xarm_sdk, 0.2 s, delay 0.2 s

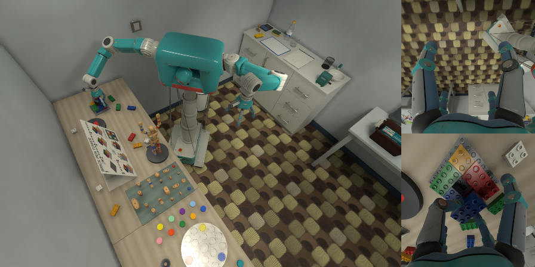R 195 -684 81, -1 0 -100, -78 63 1, 25, tips 0 -18 122, 75 0 121, 0 20 123, -75 0 122. L 431 352 517, 0 0 -100, -1 -100 0, 126, tips 0 73 123, 73 0 123, 0 -73 123, -73 0 123. Base. Camera 1119 218 1321, -54 -4 -84, -19 98 7
right.set_servo_cartesian([194.6, -684.1, 81.2, 179.7, -0.6, -128.7])
right.set_gripper_position(168)
right.move_thumb(0.0, -18.1, 122.3)
right.move_index(75.5, 0.0, 121.4)
right.move_middle(0.0, 20.2, 122.8)
right.move_ring(-75.2, 0.0, 121.6)
left.set_servo_cartesian([431.0, 352.3, 517.1, 179.8, 0.1, -0.9])
left.set_gripper_position(850)
left.move_thumb(0.0, 72.7, 123.1)
left.move_index(72.8, 0.0, 123.1)
left.move_middle(0.0, -72.8, 123.1)
left.move_ring(-72.8, 0.0, 123.1)
base.move(0.0, 0.0, 0.0)

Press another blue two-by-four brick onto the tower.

right.set_servo_cartesian([194.0, -684.4, 65.4, 179.8, -0.6, -128.7])
right.set_gripper_position(69)
right.move_thumb(0.0, 5.9, 106.7)
right.move_index(75.1, 0.0, 121.5)
right.move_middle(0.0, -15.8, 96.8)
right.move_ring(-75.0, 0.0, 121.7)
left.set_servo_cartesian([430.7, 352.3, 517.2, 179.8, 0.2, -0.9])
base.move(0.1, 0.0, 0.0)
